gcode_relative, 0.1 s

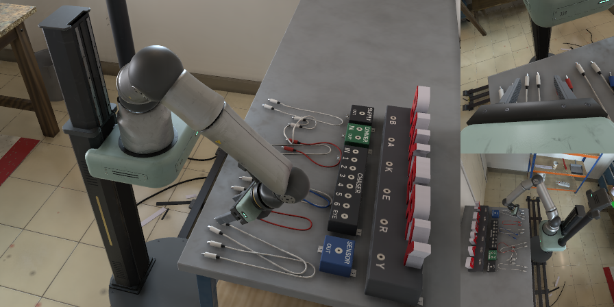R 325 -170 887, -68 19 -71, 26 96 0, 68. Base. Camera 589 -947 1764, -24 72 -65, 96 28 -4

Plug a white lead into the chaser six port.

G91 G1 X-4.5 Y2.0 Z-9.8 A0.0 B0.0 C0.0 S28.3
